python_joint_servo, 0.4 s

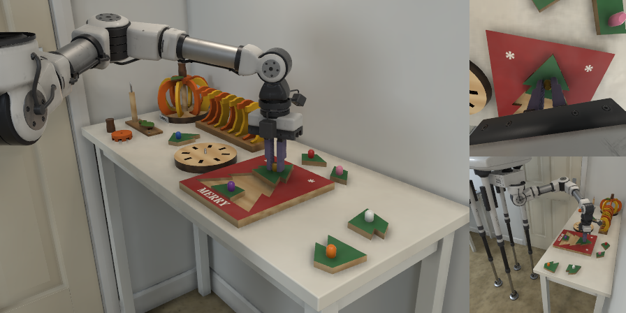R joints -58 100 99 100 81 79 106, 752 75 41, 0 -1 -100, 56 -83 1, 15. Torso joints 608. Base. Camera 285 -759 450, 37 85 -38, 91 -42 -4
arm.servo_j([-1.007, 1.744, 1.728, 1.743, 1.418, 1.378, 1.842])
arm.gripper.move(0.015)
torso.move(0.608)
base.move(0.000, 0.000, 0.000)

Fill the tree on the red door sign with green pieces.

arm.servo_j([-1.004, 1.738, 1.737, 1.741, 1.426, 1.372, 1.841])
arm.gripper.move(0.001)
